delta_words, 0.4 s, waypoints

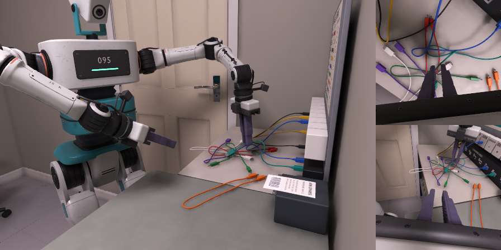R -71 266 735, 64 50 59, 68 0 -73, 19. L 218 325 892, 11 99 4, 33 0 -94, 14. Base. Camera 1193, -1 27 96, 100 4 0

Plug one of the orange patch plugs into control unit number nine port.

R right 0 ccw 1 L right 18 down 8 away 5 tipaway 1 cw 2 tipright 3 B500500500
